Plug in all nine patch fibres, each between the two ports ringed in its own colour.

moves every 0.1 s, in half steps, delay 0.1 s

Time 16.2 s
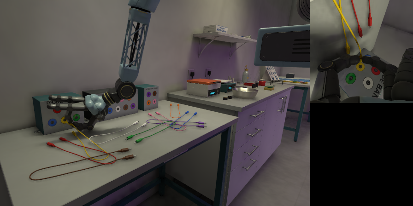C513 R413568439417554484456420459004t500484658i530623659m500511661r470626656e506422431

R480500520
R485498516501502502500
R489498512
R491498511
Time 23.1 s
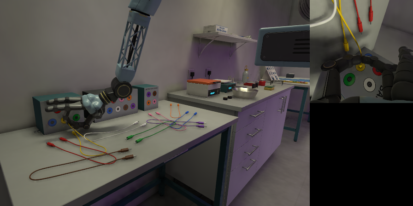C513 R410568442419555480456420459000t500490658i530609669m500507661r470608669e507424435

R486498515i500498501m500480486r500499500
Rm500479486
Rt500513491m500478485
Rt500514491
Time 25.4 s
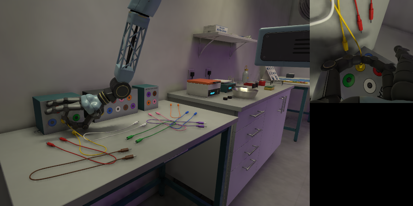C513 R408569442419555480456420459000t500489658i530600674m500507661r470601673e507425435

R509494508t500486501i500516489m500517500r500518486
R521486511t500487501i500511491m500517502
R527478503t500494500m500507501
R533468492t500498500m500501500
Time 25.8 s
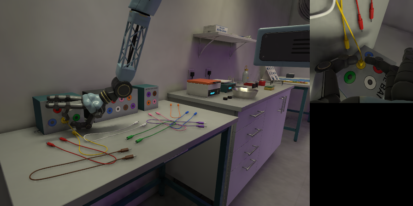C513 R410567444419555480456420459020t500477658i530622660m500521660r470622659e508423436

R535462485503500497500i500503497
R529470482511504488500
R520484480518508479500t500501500
R510496481526512472500
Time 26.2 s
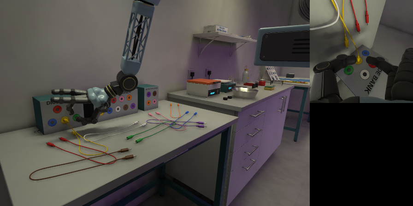C513 R417561442420558483454423457024t500475658i530622659m500522660r470624657e509413433

R505504485529514466500e485454401
R501508486529514464500e480468387
R499514487531516459500e475484375
R495516486533516455500e473500366
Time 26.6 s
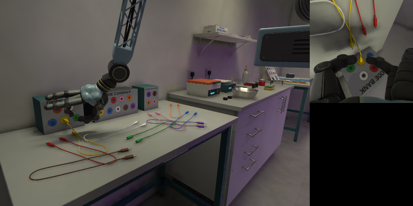C513 R419561439432573499437440450023t500476658i530622659m500522660r470624657e506405414

R495520486533516455500
R495526488533516455500
R495534491527516461500
R496538493517510474500
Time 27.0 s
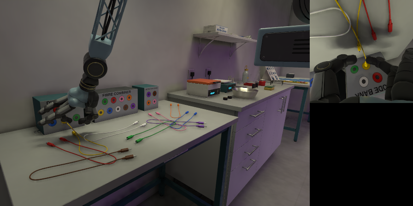C513 R419566437461589525417478448023t500476658i530622659m500522660r470624657e501408391

R499536498509506486500
R500528500505502496500
R502518499
hold
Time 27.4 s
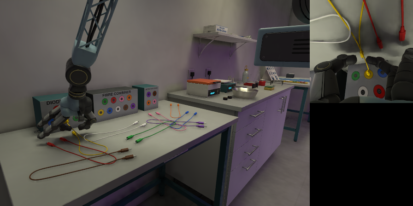C513 R419574436474590534413493451023t500476658i530622659m500522660r470624657e498417385

R500502500
hold
hold
R494504505
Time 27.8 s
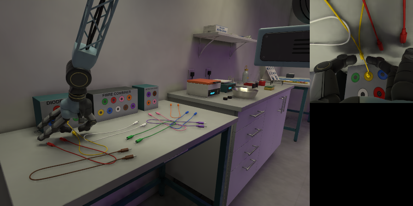C513 R419575436474590534413493451023t500476658i530622659m500522660r470624657e497418384

R489510509
R491516508
R497516503
R500512500
